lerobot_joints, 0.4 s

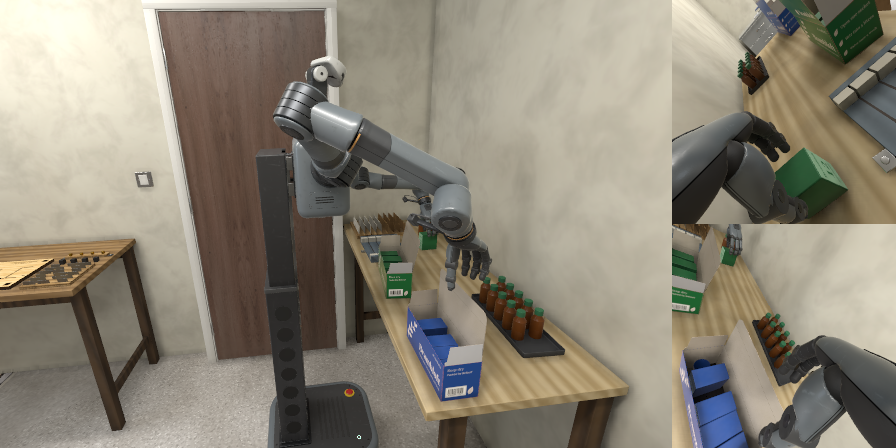R joints 57 139 -85 126 150 -39 -67, 329 -476 1147, -1 0 -100, 81 58 0, 66, tips 17 5 124, 27 88 125, 6 88 125, -16 88 121. L joints 36 43 -21 54 88 -81 -98, 598 372 943, 11 1 -99, -2 100 0, 59, tips 17 -8 124, 27 -84 125, 6 -83 125, -16 -84 121. Torso joints 833. Base. Camera -47 -1162 1535, 11 94 -32, 99 -13 -3
{"right_j1.pos": 57.1, "right_j2.pos": 139.4, "right_j3.pos": -85.5, "right_j4.pos": 125.6, "right_j5.pos": 149.6, "right_j6.pos": -39.0, "right_j7.pos": -67.5, "right_grip.pos": 69, "right_thumb_x.pos": 16.8, "right_thumb_y.pos": 5.1, "right_thumb_z.pos": 123.8, "right_index_x.pos": 27.3, "right_index_y.pos": 87.6, "right_index_z.pos": 124.7, "right_middle_x.pos": 5.6, "right_middle_y.pos": 87.8, "right_middle_z.pos": 124.8, "right_ring_x.pos": -16.3, "right_ring_y.pos": 88.1, "right_ring_z.pos": 121.0, "left_j1.pos": 35.8, "left_j2.pos": 43.3, "left_j3.pos": -21.0, "left_j4.pos": 53.5, "left_j5.pos": 87.7, "left_j6.pos": -81.1, "left_j7.pos": -97.9, "left_grip.pos": 62, "left_thumb_x.pos": 16.6, "left_thumb_y.pos": -8.0, "left_thumb_z.pos": 124.0, "left_index_x.pos": 27.0, "left_index_y.pos": -84.4, "left_index_z.pos": 125.1, "left_middle_x.pos": 5.6, "left_middle_y.pos": -83.5, "left_middle_z.pos": 124.7, "left_ring_x.pos": -15.9, "left_ring_y.pos": -84.3, "left_ring_z.pos": 121.4, "t1.pos": 833.4, "forward.pos": 0.0, "left.pos": 0.0, "turn_left.pos": 0.0}

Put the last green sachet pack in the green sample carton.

{"right_j1.pos": 57.0, "right_j2.pos": 139.4, "right_j3.pos": -85.4, "right_j4.pos": 125.6, "right_j5.pos": 149.5, "right_j6.pos": -39.0, "right_j7.pos": -67.3, "right_grip.pos": 69, "right_thumb_x.pos": 16.9, "right_thumb_y.pos": 5.2, "right_thumb_z.pos": 123.8, "right_index_x.pos": 27.2, "right_index_y.pos": 87.8, "right_index_z.pos": 124.7, "right_middle_x.pos": 5.6, "right_middle_y.pos": 87.8, "right_middle_z.pos": 124.8, "right_ring_x.pos": -16.2, "right_ring_y.pos": 87.7, "right_ring_z.pos": 121.0, "left_j1.pos": 37.8, "left_j2.pos": 40.6, "left_j3.pos": -21.8, "left_j4.pos": 46.6, "left_j5.pos": 86.9, "left_j6.pos": -79.7, "left_j7.pos": -102.2, "left_grip.pos": 42, "left_thumb_x.pos": 16.6, "left_thumb_y.pos": -9.1, "left_thumb_z.pos": 124.0, "left_index_x.pos": 25.4, "left_index_y.pos": -67.4, "left_index_z.pos": 125.2, "left_middle_x.pos": 5.6, "left_middle_y.pos": -71.1, "left_middle_z.pos": 124.7, "left_ring_x.pos": -14.3, "left_ring_y.pos": -71.4, "left_ring_z.pos": 121.4, "t1.pos": 833.5, "forward.pos": 0.2, "left.pos": 0.0, "turn_left.pos": 0.0}
